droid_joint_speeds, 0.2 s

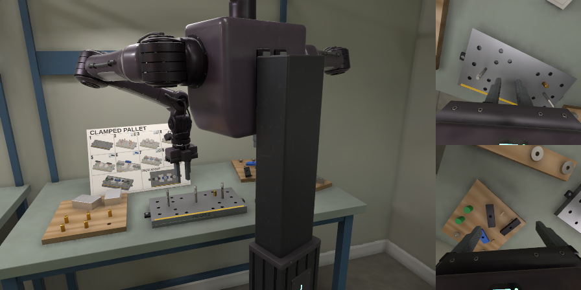R joints 66 90 -79 123 -79 -7 106, 333 -383 189, 0 0 -100, -28 96 0, 110. L joints 89 17 -115 111 -66 -10 0, 344 31 122, 0 0 -100, -4 -100 0, 29. Torso joints 884. Base. Camera -537 547 525, 76 -59 -27, -62 -79 -2

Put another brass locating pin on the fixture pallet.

[0.01, 0.01, 0.01, 0.01, -0.02, 0.02, 0.00, 0.00, 0.23, 0.75, -0.18, 0.26, 0.12, 0.06, -0.54, 0.74, -0.008, 0.000, 0.000, 0.00]
